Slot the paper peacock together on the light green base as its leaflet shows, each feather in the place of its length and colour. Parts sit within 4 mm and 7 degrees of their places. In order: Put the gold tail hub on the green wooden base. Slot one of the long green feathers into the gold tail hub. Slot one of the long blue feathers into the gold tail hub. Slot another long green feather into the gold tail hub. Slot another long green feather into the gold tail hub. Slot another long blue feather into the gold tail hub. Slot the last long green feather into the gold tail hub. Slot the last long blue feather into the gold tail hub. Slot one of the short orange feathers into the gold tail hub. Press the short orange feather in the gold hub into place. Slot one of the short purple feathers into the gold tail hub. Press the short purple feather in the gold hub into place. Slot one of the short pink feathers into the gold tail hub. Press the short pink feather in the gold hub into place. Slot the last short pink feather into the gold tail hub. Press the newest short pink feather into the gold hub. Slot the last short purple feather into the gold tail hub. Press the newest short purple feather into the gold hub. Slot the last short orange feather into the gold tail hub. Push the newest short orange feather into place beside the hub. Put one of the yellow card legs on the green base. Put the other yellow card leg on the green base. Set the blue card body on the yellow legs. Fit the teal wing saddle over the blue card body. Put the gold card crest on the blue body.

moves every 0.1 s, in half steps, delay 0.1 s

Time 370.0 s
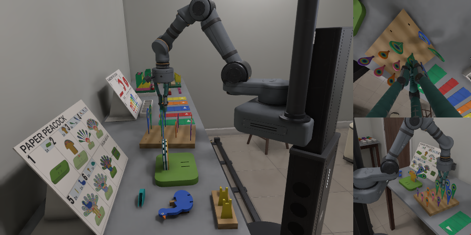C519 R482586534497600502401497509008e528477512

R500500500500500500497
hold
hold
R500474500
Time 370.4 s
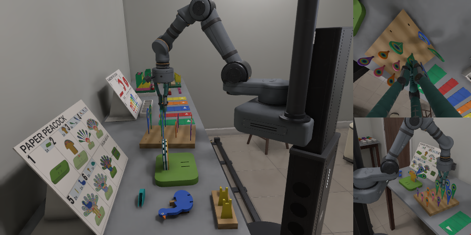C519 R482586534497600502401496509007e528477512

R504444499498500501500
R514418491494498500500
R523404478487496498500
R522410443482492497500
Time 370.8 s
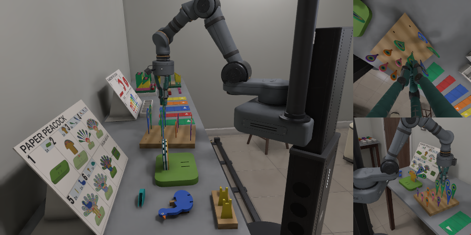C519 R483575533496600500400496509007e534474510

R518426404478492496500
R512444379478492496500
R508456372478492496500
R506462372478492496500
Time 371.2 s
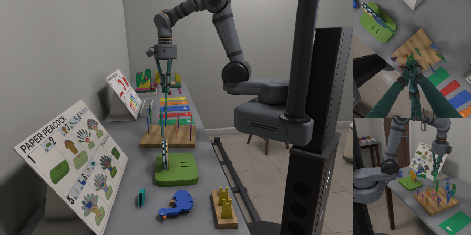C519 R487558515498599486400498504007e542471504

R506464372478492496500
R504464371479492498500
R500470374479492498500
R487490393483494499500
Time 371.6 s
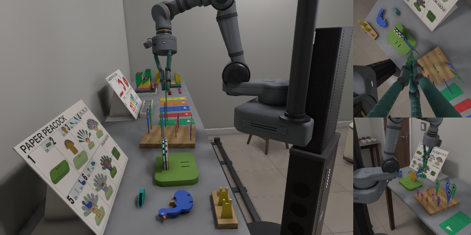C519 R489550488500596471400500498007e545469496

R476512417487496500500
R481530447
R492536473
R498526488
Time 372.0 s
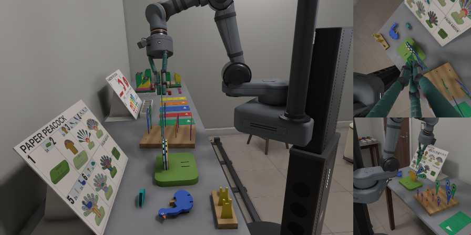C519 R485551469502593463400500495007e541470491

R501516496
R501510497
R499506498
hold
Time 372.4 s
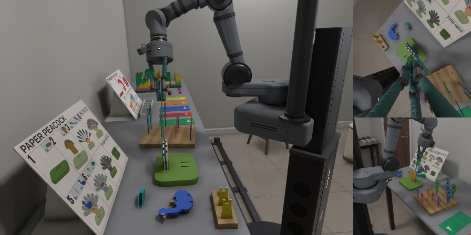C519 R485555467502593463400500495007e540470490

R500502500
hold
hold
hold
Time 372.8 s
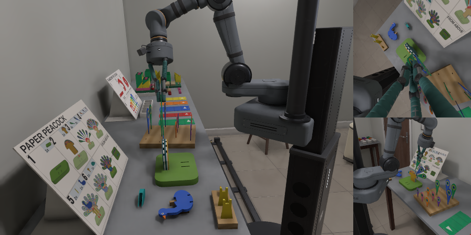C519 R485556467502593463400500495007e540470490

R500504500
R500508500
R498508501
R498508501
R500506500
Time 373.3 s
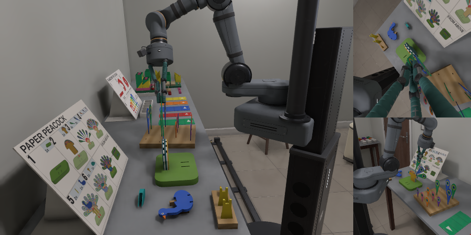C519 R485557467502593463400500495007e540470490

R499506498
R499506498
hold
R500504500
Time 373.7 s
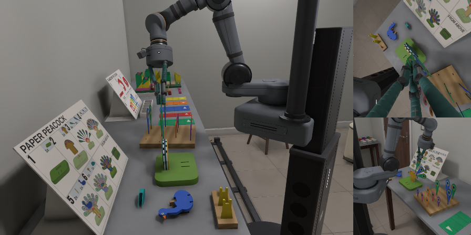C519 R485559467502593463400500495007e539470490

R499504498
R501506497
R501506497
hold
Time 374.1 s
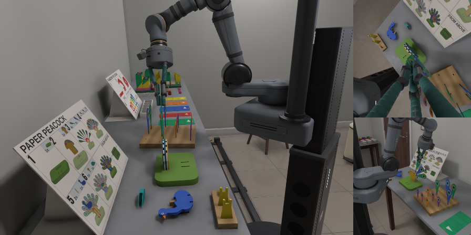C519 R485560467502593463400500495007e539470490

R499502498
hold
hold
hold
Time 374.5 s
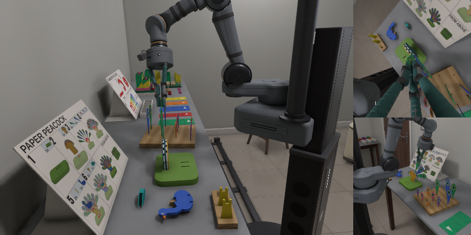C519 R485560466502593463400500495007e539471489

R499510496
R500518492502500499500
R501522489
R501520489
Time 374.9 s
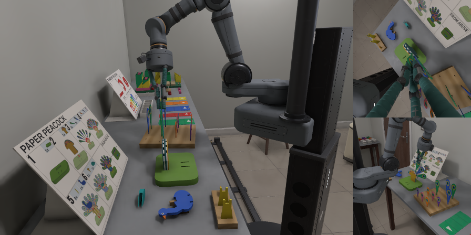C519 R485563465502593463400500495007e538471489

R500512494
hold
hold
hold
R500500500500500500509
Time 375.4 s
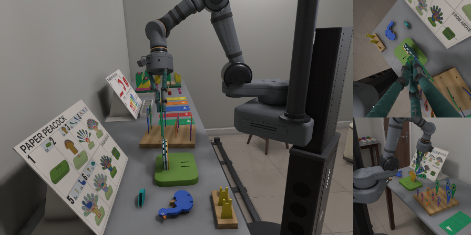C519 R485565464502593463400500495007e537471488

hold
hold
hold
hold
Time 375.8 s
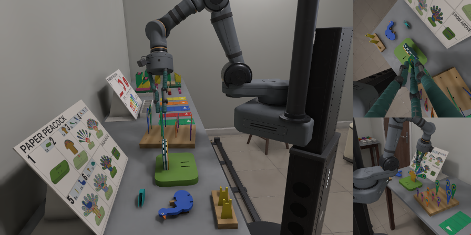C519 R485565464502593463400500495016e537471488

hold
R500478508
R498456521503500501507
R497448543515502500500
R494458563526504496509
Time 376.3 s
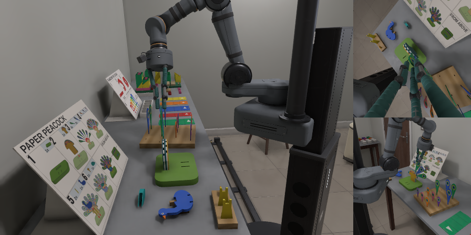C519 R485560466501593464400500495017e539470489

R491494587542506495500
R489534606558508497500
R487556613564508497500
R487562613564508497500
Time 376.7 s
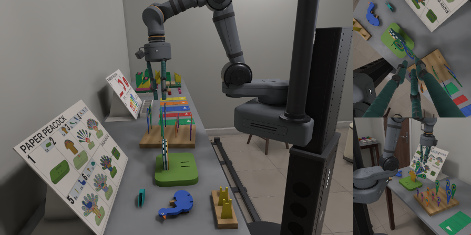C519 R483558484503600493400503500026e539470487

R488558609561508500500
R489552600557506501500
R492540580547504502500
R493528559536502501500
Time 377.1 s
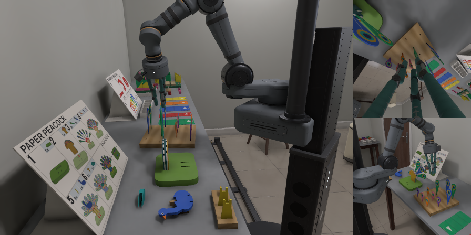C519 R481571508505593536400503507026e529474481

R496516535523502501500
R499508517
R500502506504500501500
R501502504
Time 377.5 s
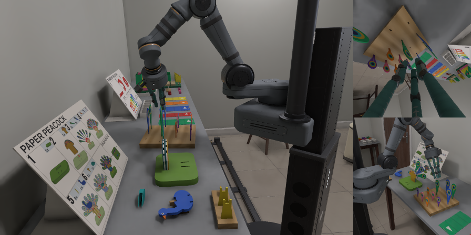C519 R480575516505586552400500510026e523476479

hold
hold
hold
R501524497503500503497
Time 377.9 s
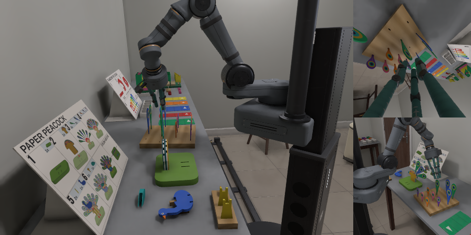C519 R480575517505585552400500510026e523476479

R501546497504500505496
R501550496501500504500
R501544497
R502526499
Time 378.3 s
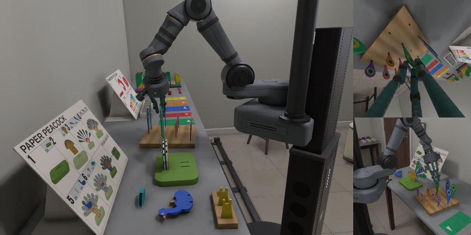C519 R480584516503584554401497510022e520478478

hold
hold
R500500500500500500496
R500500500
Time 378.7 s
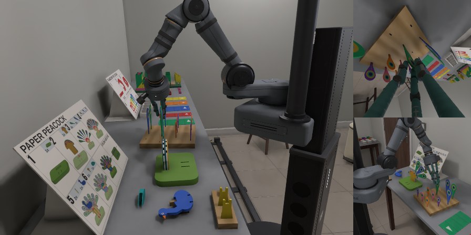C519 R480586516503584554400497510022e518480478

hold
hold
R500500500500500500488
hold
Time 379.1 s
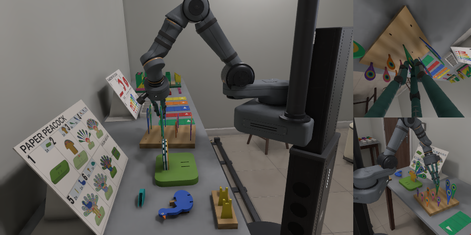C519 R480586516503584554400497510017e518480478

hold
hold
hold
R502500499500500500497
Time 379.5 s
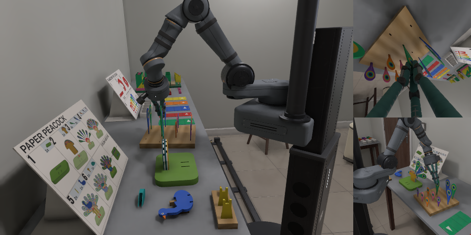C519 R480586516503584554400497510008e518480478

hold
hold
hold
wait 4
R502474499
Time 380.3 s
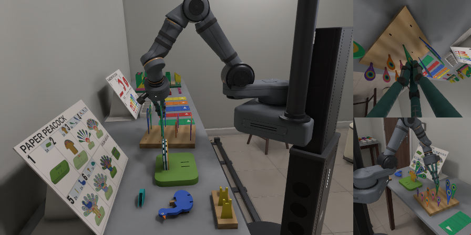C519 R480586516503584554401497510007e518480478

R505450494499496496500
R513440467498478488500
R522442437499460475500
R527446418500448466500
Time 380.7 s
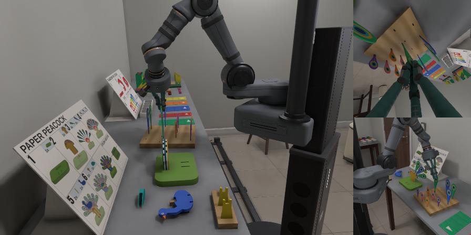C519 R482576511502585553400503498007e524476477

R529450411499444465500
R531450411501444464500
R530450409501442462500
R528452408501442462500
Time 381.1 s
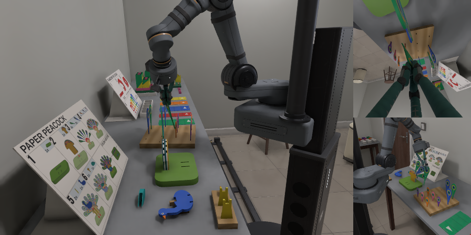C519 R489564492501584554414528458007e535472469

R525456404499442463500
R521464401501444462500
R516470397501444462500
R510476390501442462500
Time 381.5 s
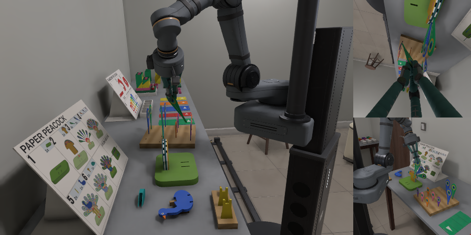C519 R494554468500584554456549425007e541471458

R505482387501442462500
R501488382501442462500
R496492380501442464500
R495498382501442464500
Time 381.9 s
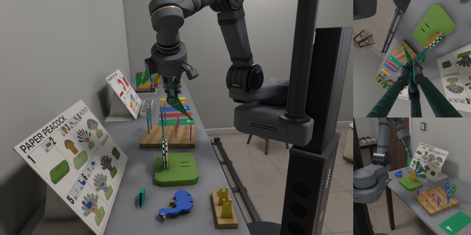C519 R495551446500584555500555416007e538474446

R494502387501442464500
R493512397501442464500
R492522406501442464500
R487534418501442464500
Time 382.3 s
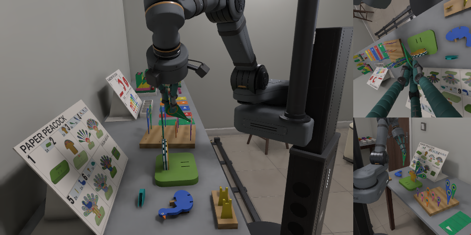C519 R494552422499583555549548428007e534483428

R486544429499442465500
R483552440499442465500
R483558447501442464500
R482564449501442464500
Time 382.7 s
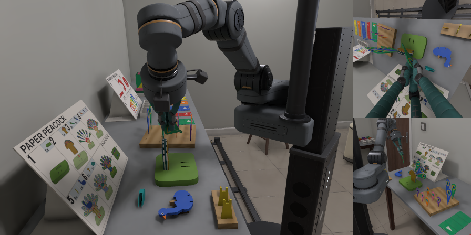C519 R492562407499583556586529458007e530494413

R481564452502444466500
R482560462501448468500
R485554478500456473500
R487540504500474485500
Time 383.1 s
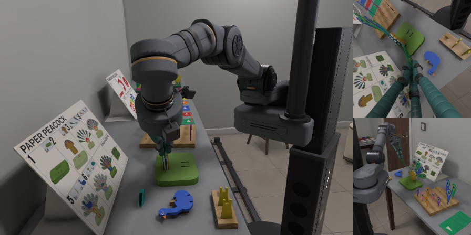C519 R489575398498583556600505496007e527508403

R492528521500488494500
R495514525
R498508515
R500504506498500501500
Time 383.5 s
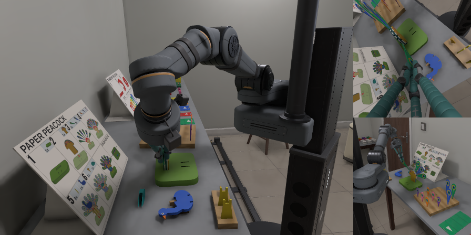C519 R487581402497582557600500505007e525509405

R500502506
hold
hold
hold
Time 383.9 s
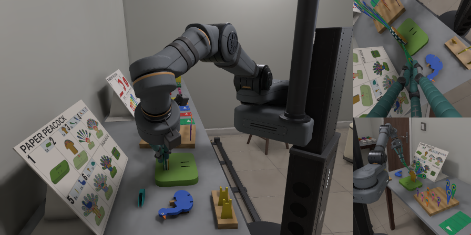C519 R487581403497583556600500505007e525507407

hold
hold
R499502503
R499506504
R497506505
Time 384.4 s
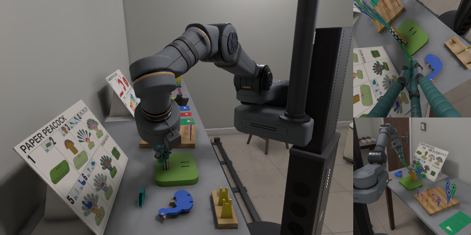C519 R487581403497583556600500505007e525507407

R497504505
R499502504
R499502504
R499502504
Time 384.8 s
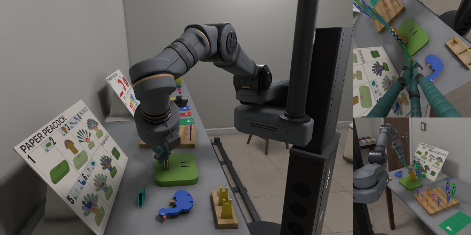C519 R487582404497583556600500505007e525507407

hold
R499502504
hold
R499502504
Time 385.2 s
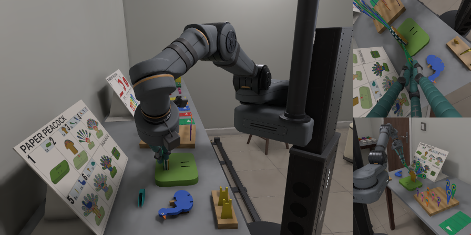C519 R487583405497583556600500505007e525506408

R501502504
R501502504
hold
R499500503
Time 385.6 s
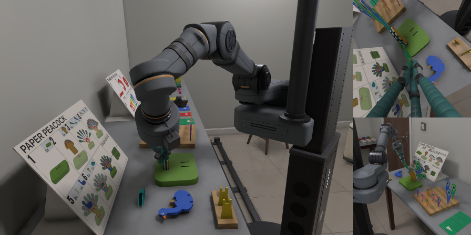C519 R487583406497583556600500505007e525506409

hold
hold
hold
R499504511
R498508521
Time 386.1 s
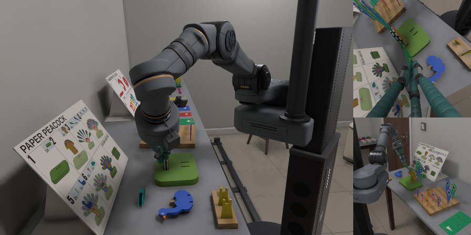C519 R487583406497583556600500505007e524506409

R498510526
R500510521497500499500
R500506513
hold
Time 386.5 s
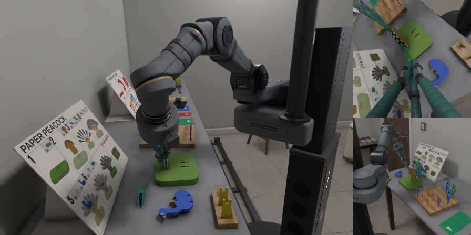C519 R486585411498583555600499505007e523503412

hold
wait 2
R500500500500500500509
hold
hold
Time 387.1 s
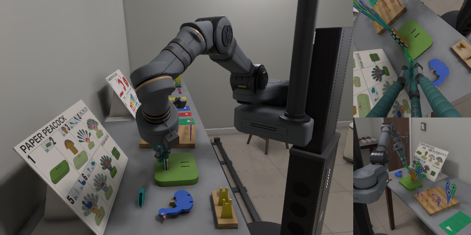C519 R486585411498583555600499505010e523503413

hold
hold
hold
R500480487
R500458479
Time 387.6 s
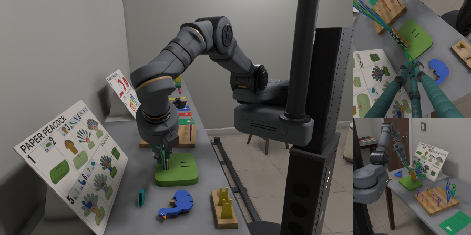C519 R486585411498583555600499505016e523503413

R496446493500500500503
R486442523500500500506
R476440564
R469442594500500500500
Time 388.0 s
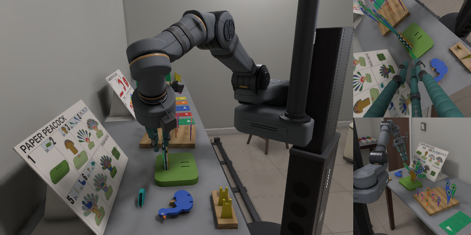C519 R484573412497584555600499505022e525500414

R468454606496500499500
R470466610490502501504
R472480611484502501500
R473492613477502501500
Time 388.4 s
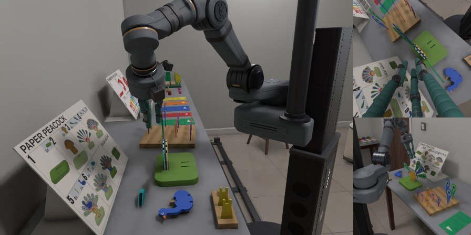C519 R477563439497588548600501505026e524484439

R475502613473504502500
R475508613471506503500
R475512613469504501500
R475512613467504502500e506482605
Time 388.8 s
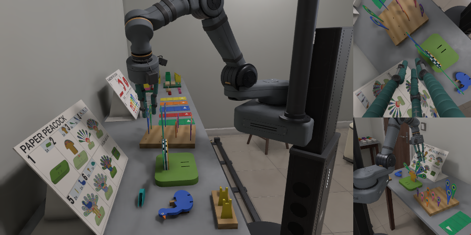C519 R472565461497595531600502502026e525478458

R475512613467506502500e502490600
R476514612467504502500
R479514613467504502500
R480514615466504500500
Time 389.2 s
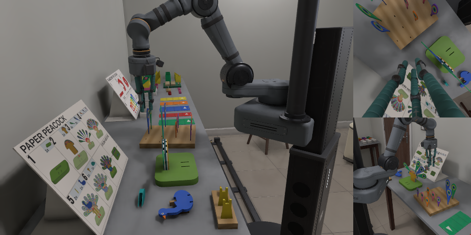C519 R466568486497600506600503498026e525476481

R483516614466504500500
R487518611467504502500
R490518608469504501500
R491516599471504501500
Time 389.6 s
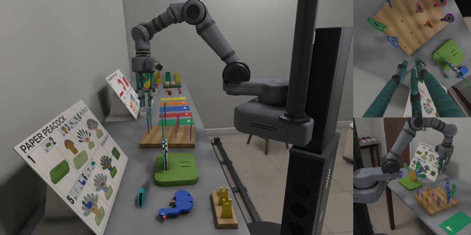C519 R463571511497598481600502494026e520481505

R492514582475504500500
R494512563479502500500
R497508539488502502500
R499504517
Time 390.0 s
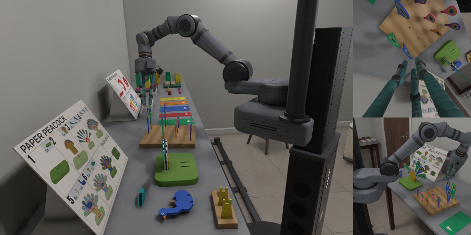C519 R462574527497593464600500491026e515492526

R499500504500500500500
hold
hold
hold
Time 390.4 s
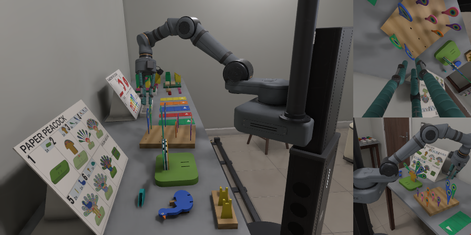C519 R461574529497593463600500491026e515494528

hold
hold
hold
R502524499499500504497
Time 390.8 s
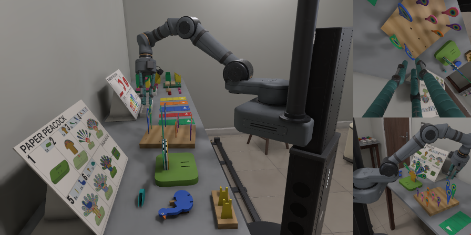C519 R461574529497593463600500491026e515494528

R506546498500502508496
R504552501500502506500
R501542502
R501526502
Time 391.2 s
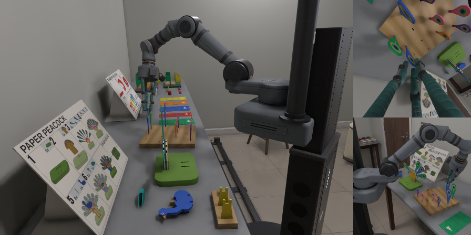C519 R462583528493592463599504490022e516493529

hold
hold
R500498500500500500496
R498500501
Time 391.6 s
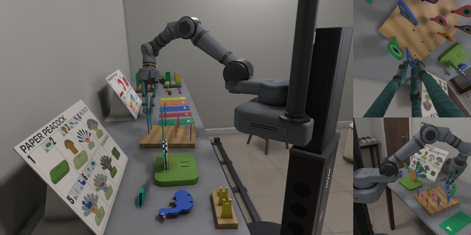C519 R462585528493593463599504490022e515494529

hold
hold
R502500499500500500488
hold
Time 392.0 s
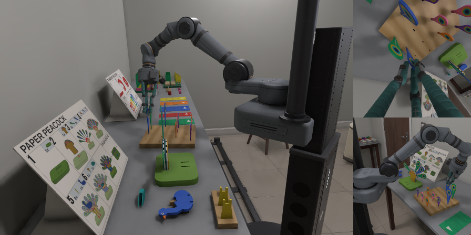C519 R462585529493592463599504490017e515494529

hold
hold
hold
R498500501500500500497
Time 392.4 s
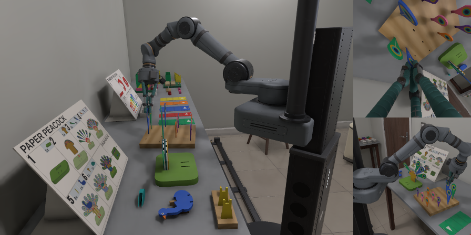C519 R462585528493592463599504490008e515494529

hold
hold
hold
R500476500
R502452493503500501500
